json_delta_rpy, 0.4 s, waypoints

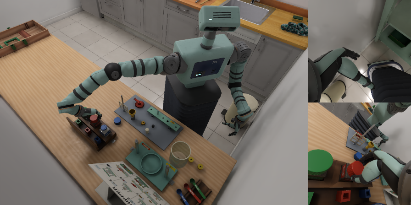R 133 -700 974, -1 -1 -100, -6 100 -1, 35, tips 12 16 104, 18 65 105, 4 63 104. L 308 153 755, -48 -43 -77, -69 -35 63, 81, tips 13 10 103, 18 -89 104, 3 -90 105. Base. Camera 813 -553 1896, -60 19 -78, 28 96 2

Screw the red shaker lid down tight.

{"right": {"position": {"x": -1.8, "y": 0.3, "z": -0.7}, "rotation": {"roll": 0.1, "pitch": -0.4, "yaw": -50.6}, "grip": 0.25, "thumb": {"thumb_x": 4.6, "thumb_y": 30.0, "thumb_z": -10.1}, "index": {"index_x": -1.3, "index_y": -21.8, "index_z": -5.0}, "middle": {"middle_x": 0.5, "middle_y": -9.5, "middle_z": -2.6}}, "left": {"position": {"x": -0.1, "y": 0.0, "z": 0.1}, "thumb": {"thumb_x": -0.1, "thumb_y": 0.0, "thumb_z": 0.0}, "index": {"index_x": 0.0, "index_y": 0.1, "index_z": 0.0}, "middle": {"middle_x": 0.0, "middle_y": 0.1, "middle_z": 0.0}}, "base": {"forward": -0.1, "left": 0.0, "turn_left": 0.0}}
